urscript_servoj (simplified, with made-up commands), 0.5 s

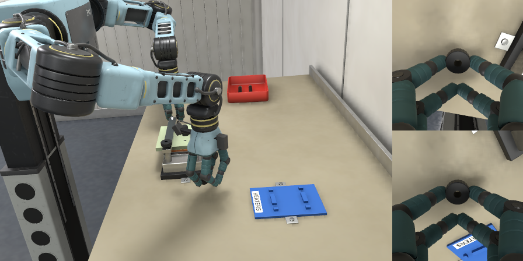R joints 88 60 -110 114 80 -71 1, 418 -239 47, 0 0 -100, 57 82 0, 22, tips 19 -19 130, 19 19 131, -19 5 127, -19 -6 126. L joints 70 54 -97 136 -115 83 10, 301 143 50, 0 0 -100, 27 -96 0, 22, tips 19 19 130, 19 -19 131, -19 -6 126, -19 6 126. Torso joints 778. Base. Camera 459 -1001 530, -7 90 -42, 99 4 -9
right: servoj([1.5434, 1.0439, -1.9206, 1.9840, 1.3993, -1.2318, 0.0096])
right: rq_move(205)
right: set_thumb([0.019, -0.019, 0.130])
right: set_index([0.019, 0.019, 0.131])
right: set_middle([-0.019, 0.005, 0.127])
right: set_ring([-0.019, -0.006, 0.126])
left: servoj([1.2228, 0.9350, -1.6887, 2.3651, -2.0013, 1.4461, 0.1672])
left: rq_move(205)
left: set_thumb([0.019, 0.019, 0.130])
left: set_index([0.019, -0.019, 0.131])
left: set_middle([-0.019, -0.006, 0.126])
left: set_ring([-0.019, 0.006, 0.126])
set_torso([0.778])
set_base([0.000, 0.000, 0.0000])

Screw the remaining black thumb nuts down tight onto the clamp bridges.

right: servoj([1.6609, 0.9448, -1.8673, 2.0433, 1.5091, -1.3489, -0.7854])
right: rq_move(239)
right: set_thumb([0.019, -0.003, 0.125])
right: set_index([0.019, -0.006, 0.120])
right: set_middle([-0.019, -0.005, 0.122])
right: set_ring([-0.019, 0.005, 0.121])
left: servoj([1.3073, 0.7479, -1.5082, 2.3442, -1.7881, 1.6172, 1.1466])
left: rq_move(238)
left: set_thumb([0.019, 0.004, 0.125])
left: set_index([0.019, 0.006, 0.120])
left: set_middle([-0.019, 0.004, 0.121])
left: set_ring([-0.019, -0.004, 0.121])
